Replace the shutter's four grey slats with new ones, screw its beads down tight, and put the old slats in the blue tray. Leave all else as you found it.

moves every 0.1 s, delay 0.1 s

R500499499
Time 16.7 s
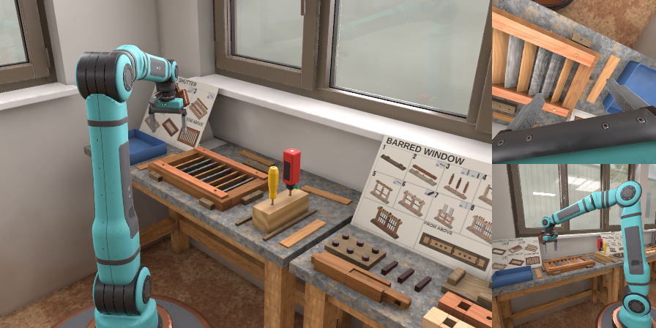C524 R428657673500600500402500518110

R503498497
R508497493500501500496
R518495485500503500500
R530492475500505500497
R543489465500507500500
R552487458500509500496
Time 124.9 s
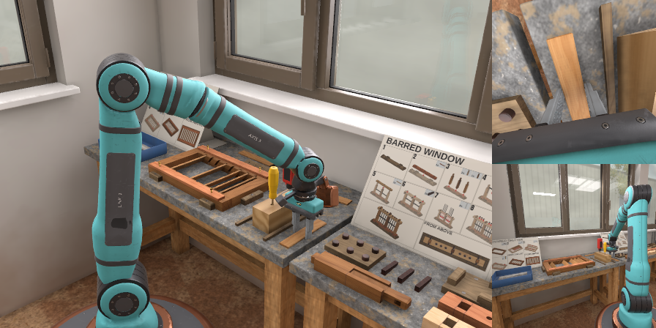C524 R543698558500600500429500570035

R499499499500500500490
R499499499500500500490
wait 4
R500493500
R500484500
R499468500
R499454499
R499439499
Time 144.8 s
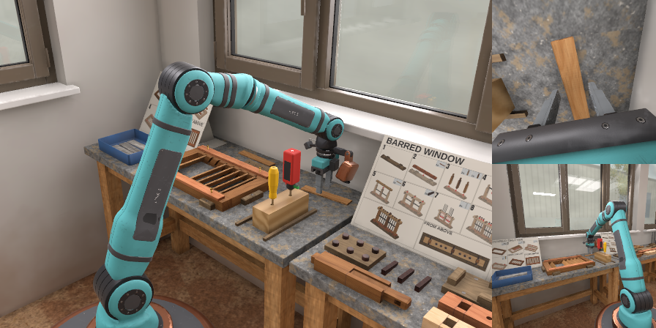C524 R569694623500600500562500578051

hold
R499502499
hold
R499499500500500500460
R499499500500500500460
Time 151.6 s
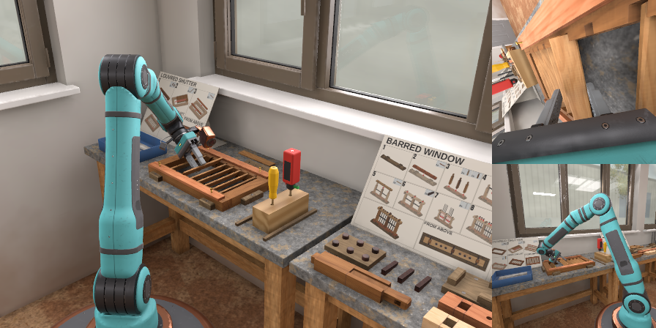C524 R458688659554564445455577546040

R498506501514500513500
R498507501515500514500
R498506501515500514500
R499504501515500514500
R499500501515500514500
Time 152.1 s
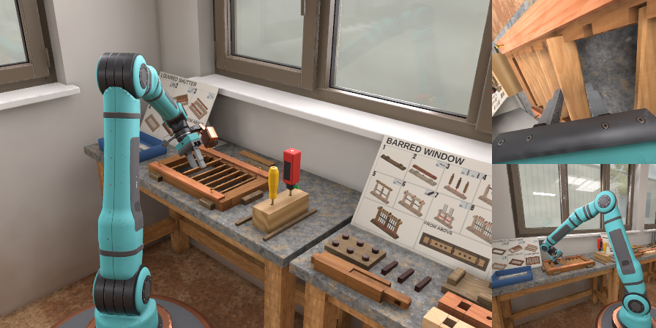C524 R457691660541581458443558558040

R498494502515500515500
R493488506516500516500
R488485511517500517500
R488488512518500516500
R490495511517500516500
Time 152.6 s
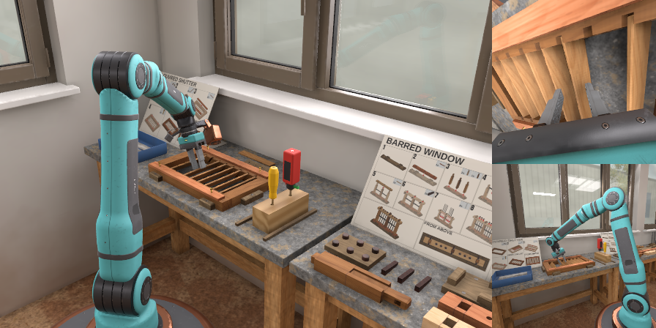C524 R456689661524594475434534567040

R492501508516500515500
R493503507515500514500
R494503505514500513500
R496502504513500512500
R497500502510500509500
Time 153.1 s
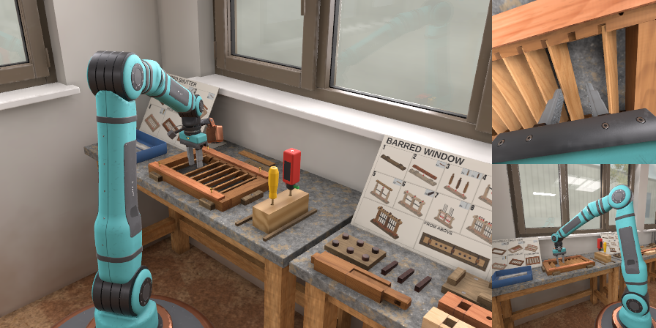C524 R452688665503600496430505571040

hold
hold
hold
hold
hold
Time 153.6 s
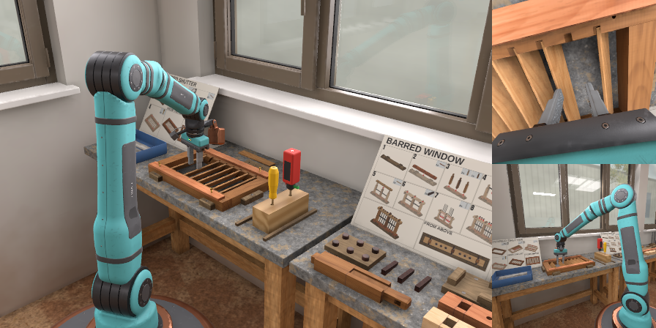C524 R451689666495600505430493571040

hold
hold
R499500499
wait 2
R500493500
R501486501500499500494
R509478505500494499500
R518475509500487497488
R530477517500478495500
R540481522500471493489
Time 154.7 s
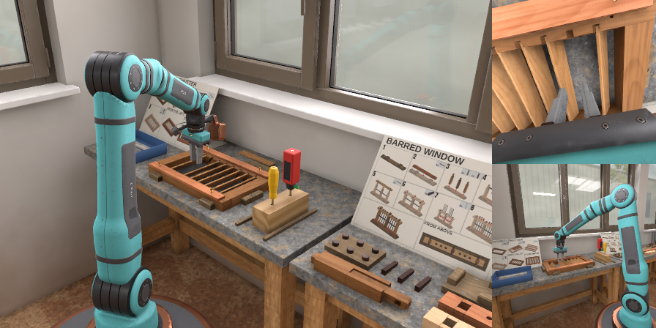C524 R454684667496600505426494567024

R547484527500467492500
R550485529500464492494
R552488529500463491500
R552491529500463491495
R551498529500463491500
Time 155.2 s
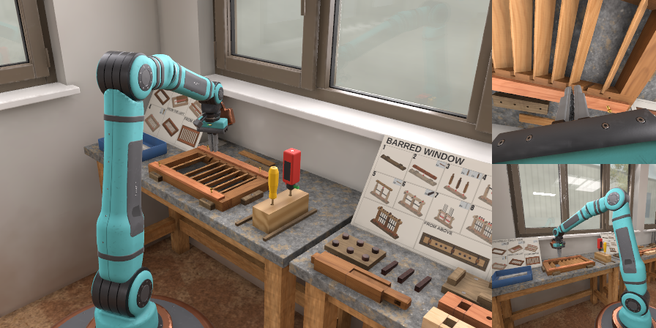C524 R474677679505600505403504523000

R551503530500463491500
R551510530500463491500
R551515530500463491500
R550519530500463491500
R548521529500464491500
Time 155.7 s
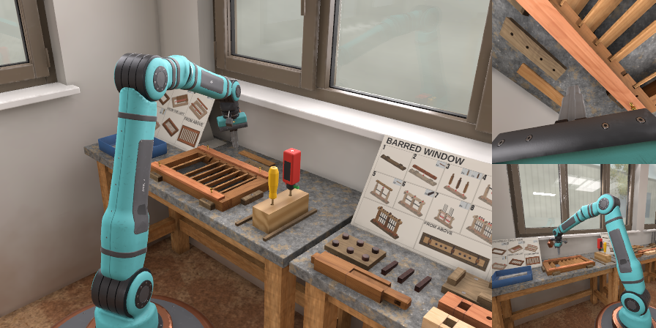C524 R494680692513599509405515471000

R544519527501468492500
R537515522501473493500
R527510516500480495500
R518507510500487497500
R509503506500493498500
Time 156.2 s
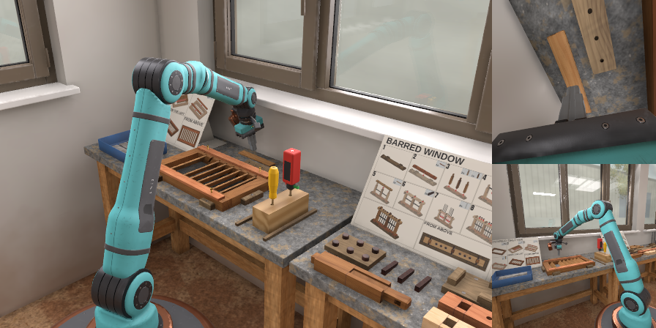C524 R509687701517597515424523439000

hold
hold
hold
R499502499
R499507499500499500500
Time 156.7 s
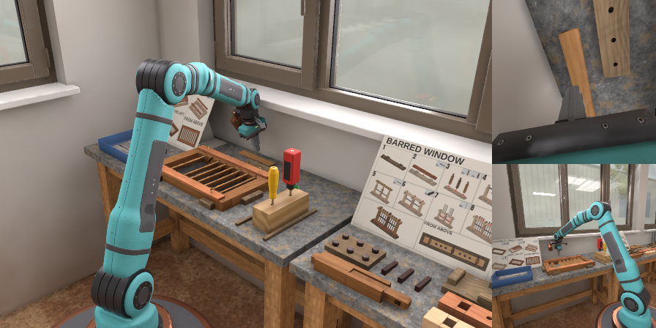C524 R512688703518597516429524434000

R499514499
R500519499
R500519499
R500515498
R503508494
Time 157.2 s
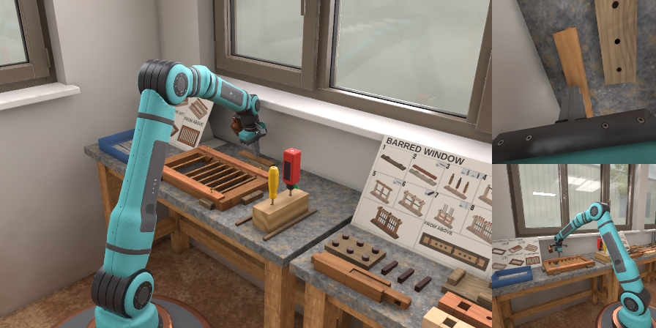C524 R512695702517597516429524434000

R509503489
R518501480
R526501472
R530501466
R533501463
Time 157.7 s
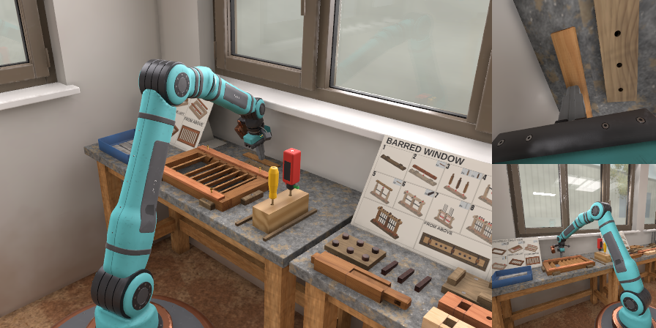C524 R518695696517597517429524434000

R534501461
R535501461
R535501460
R535501461
R535501460
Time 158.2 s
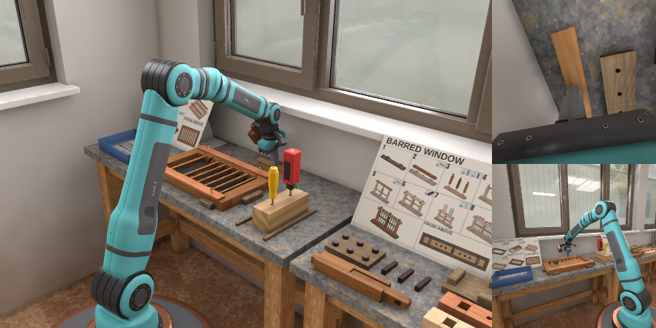C524 R532695682517597517429524434000

R535501461
R535501461
R535501461
R535501460
R534501460
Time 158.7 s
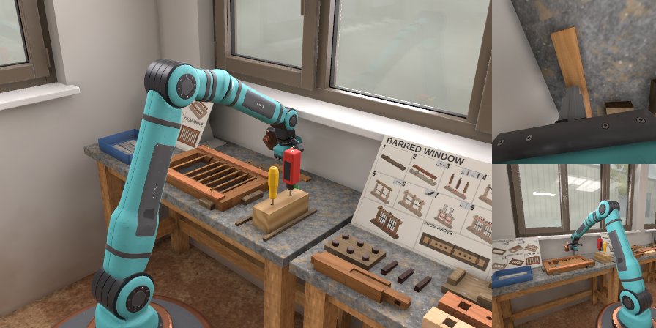C524 R547695665517597517429524434000

R531501459
R525501460
R510501462
R496501466
R487501472
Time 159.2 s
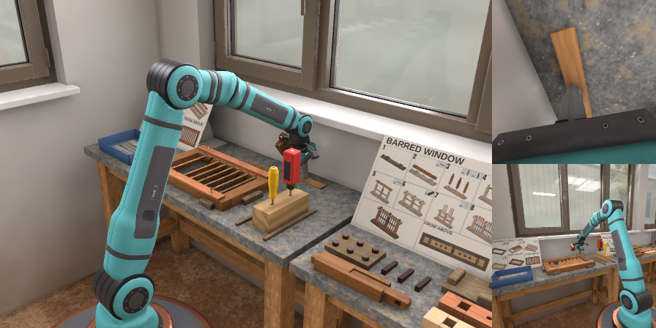C524 R556695652517597517429524434000

R485501478
R488501486
hold
R496496496
R498490498
